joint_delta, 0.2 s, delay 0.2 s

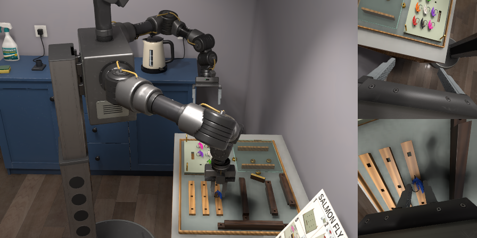R joints 87 57 -119 116 -61 -14 72, 400 -381 855, 0 1 -100, 96 -28 0, 29. L joints 93 33 -106 95 -56 19 50, 527 148 973, -12 -43 -90, -96 27 0, 110. Torso joints 794. Base. Camera -81 -1517 1850, 24 84 -48, 96 -26 1

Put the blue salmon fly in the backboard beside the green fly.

R538497517543455520551497 L500500500499500500499500 B500500500
